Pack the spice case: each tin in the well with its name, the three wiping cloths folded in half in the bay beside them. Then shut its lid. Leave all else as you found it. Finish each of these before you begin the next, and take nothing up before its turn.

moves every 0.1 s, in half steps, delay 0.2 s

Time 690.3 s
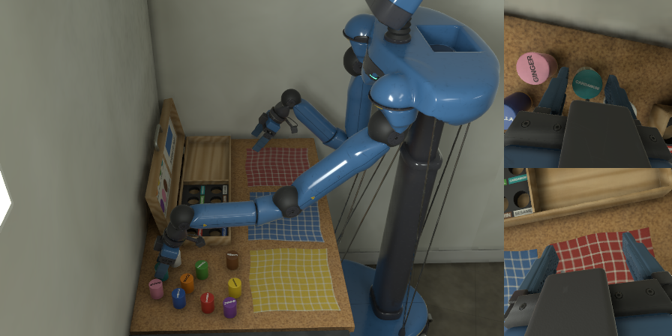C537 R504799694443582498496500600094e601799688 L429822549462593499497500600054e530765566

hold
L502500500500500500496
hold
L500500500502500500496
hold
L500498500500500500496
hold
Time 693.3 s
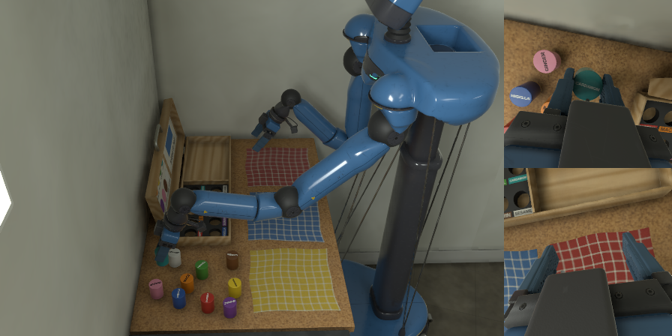C537 R504799694443582498496500600094e601799688 L434804553462593499497499600039e534770569

L554502572
L544502579
L527502587
L513502590
L503500590498502500500
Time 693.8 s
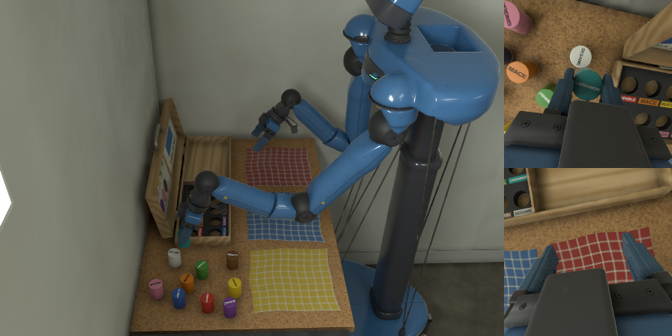C537 R504799694443582498496500600094e601799688 L448804572462593499497499600039e544780579

L499500590
L499500590
L497500590
L497500590
L497498590
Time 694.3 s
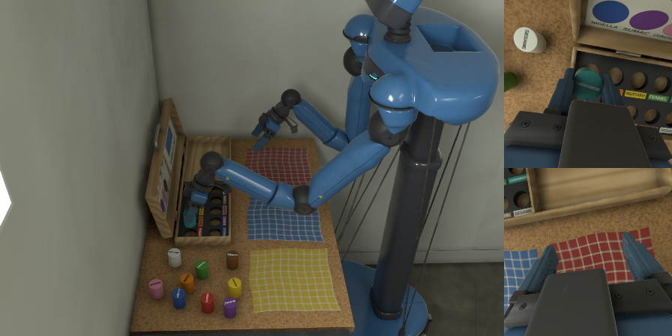C537 R504799694443582498496500600094e601799688 L449804597462593498497501600039e544780589

L497500592
L497498592
L497498590
L497498588
L499500588
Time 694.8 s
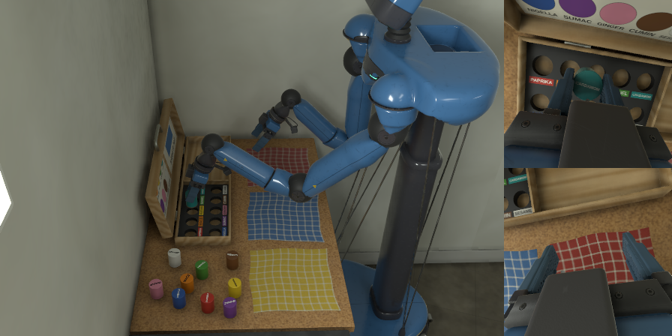C537 R504799694443582498496500600094e601798688 L447804623462593499498501600039e541775601

L497500590
L497502584
L498506572
L500520552
L499532530
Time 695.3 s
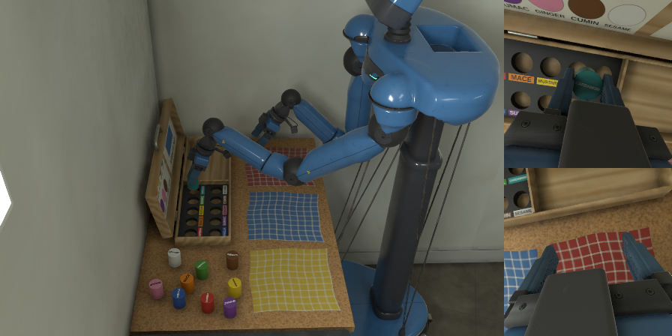C537 R504799694443582498496500600094e601798688 L447805649462593498497501600039e538767613

L500532512
L500522502
L502512500
hold
hold
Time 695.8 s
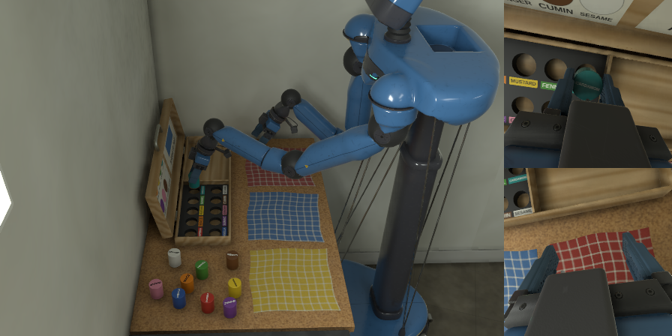C537 R504799694443582498496500600094e601798688 L446812653462593499498500600039e538767615

hold
L498504498
L498508500
L498512500502498500500
L498512500
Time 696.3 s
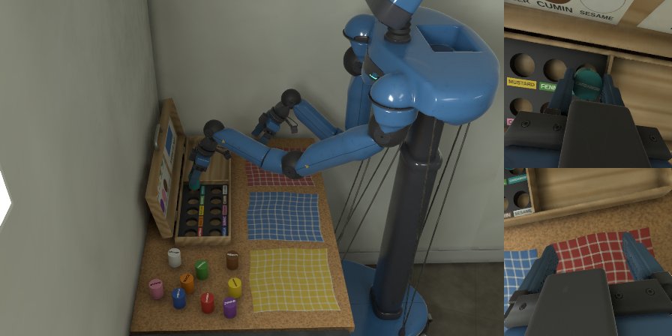C537 R504799694443582498496500600094e601798688 L446813653462593499498500600039e538766615

L498512500
L500510500
L500504500
hold
hold
